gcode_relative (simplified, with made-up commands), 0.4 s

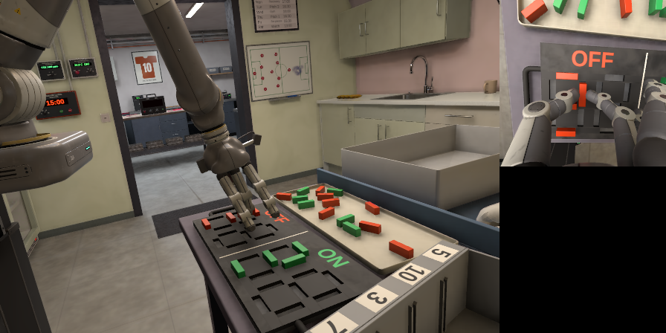R 518 -33 54, 24 1 -97, 16 -99 3, 9, tips 0 -18 176, 30 110 168, 0 15 178, -30 110 168. Camera 398 -765 337, 19 95 -24, 97 -22 -11

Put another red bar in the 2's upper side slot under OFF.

G91 G1 X1.0 Y-0.3 Z-11.1 A0.0 B0.0 C0.0 S0.0
